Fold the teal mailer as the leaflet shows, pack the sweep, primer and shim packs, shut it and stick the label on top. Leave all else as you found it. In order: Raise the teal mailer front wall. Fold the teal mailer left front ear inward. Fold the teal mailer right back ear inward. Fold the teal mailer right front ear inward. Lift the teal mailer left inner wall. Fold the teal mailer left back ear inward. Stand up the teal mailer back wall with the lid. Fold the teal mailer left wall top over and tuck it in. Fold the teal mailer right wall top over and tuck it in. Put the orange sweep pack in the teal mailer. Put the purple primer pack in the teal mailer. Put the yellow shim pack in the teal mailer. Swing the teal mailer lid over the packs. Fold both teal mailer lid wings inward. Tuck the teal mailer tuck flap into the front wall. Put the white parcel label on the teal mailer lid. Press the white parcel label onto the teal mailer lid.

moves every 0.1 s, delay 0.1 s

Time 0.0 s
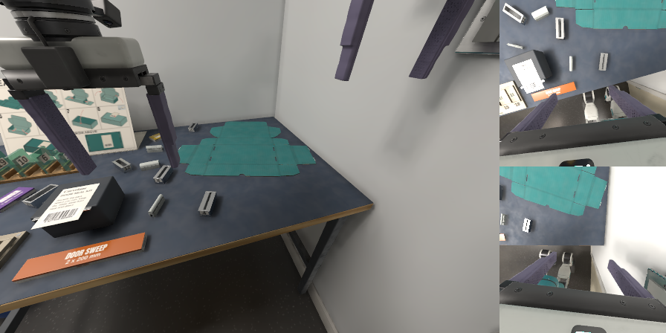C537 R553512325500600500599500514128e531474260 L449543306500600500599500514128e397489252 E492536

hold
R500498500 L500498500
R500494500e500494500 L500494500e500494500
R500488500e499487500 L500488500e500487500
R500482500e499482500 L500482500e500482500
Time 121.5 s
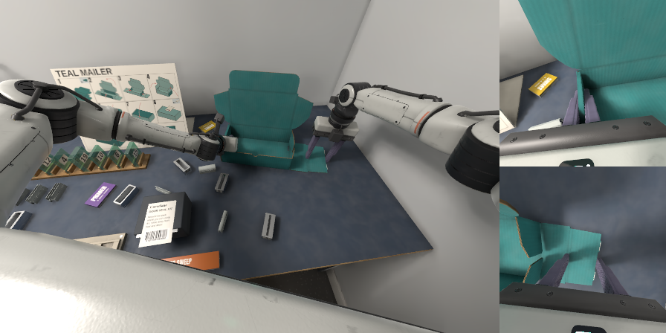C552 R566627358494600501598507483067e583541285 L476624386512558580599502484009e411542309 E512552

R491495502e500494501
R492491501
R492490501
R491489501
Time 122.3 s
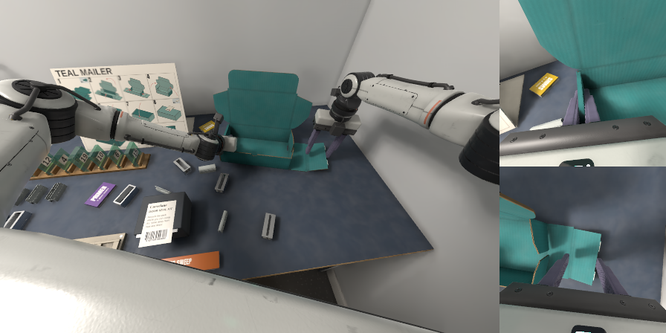C552 R564620358493600502598507484067e583537285 L476624386512558580599502484009e410541309 E512552

hold
R491497503500499505500
R489492504501499508493
R489491504501499510500
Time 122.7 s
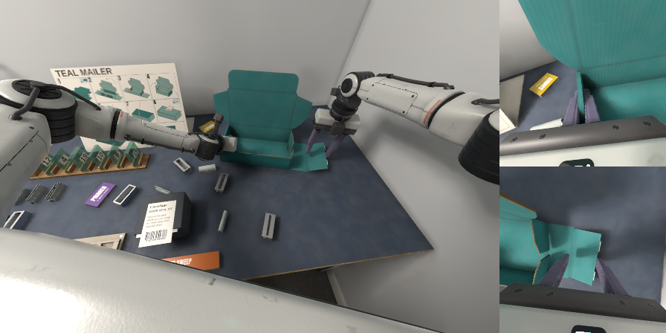C552 R563619359490600502598510484067e584537285 L475624386511558581599502484009e410541309 E512552

R489492503501500511483
R487495502502500510500
R484498502502499509468
R487503502501499507500
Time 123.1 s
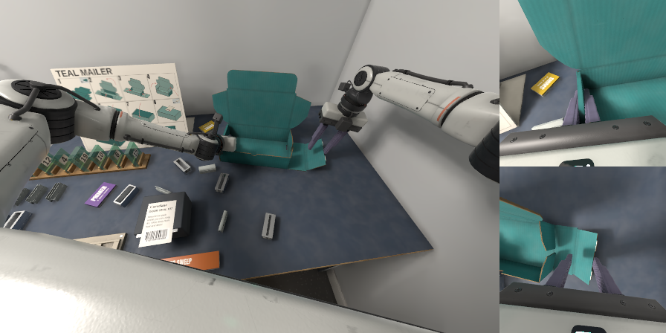C552 R563615359480598504597520484042e588536284 L474624386511558581599502485009e410541309 E512552

R487511501500499505469
R489517501
R486521501
hold
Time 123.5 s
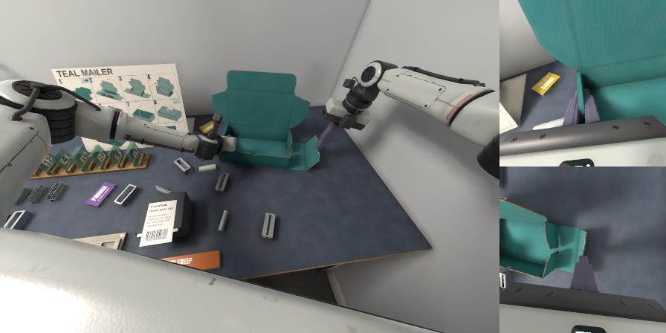C552 R563612360476597505596524485000e589536284 L474624387511558581599502485009e411542310 E512552

R490523500499500502500
R491523500
hold
hold
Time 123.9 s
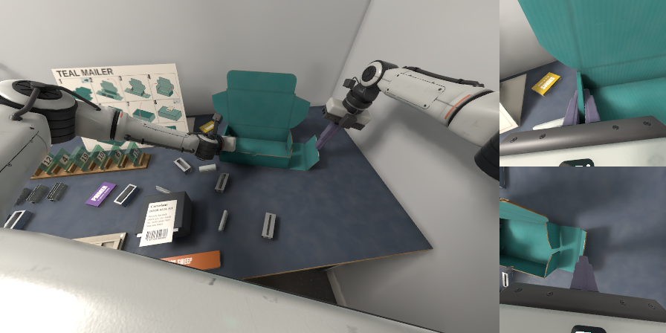C552 R562612360475597505596525485000e588537284 L474624387511558581599502485009e411542310 E512552

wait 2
R493517500
R496511500
R499505500500500500500
R500498501500500499540 L506506500
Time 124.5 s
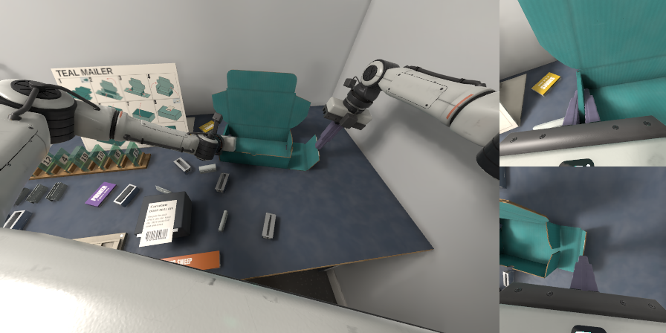C552 R563612359475597504596525485000e589536283 L475624386511558581599502485009e410541309 E512552

R494492503500499498500 L503503501
R491489505500498497540 L498501502
R499494503499499496540 L496500501504502503500
R508502500499500496540 L498501498503504503500
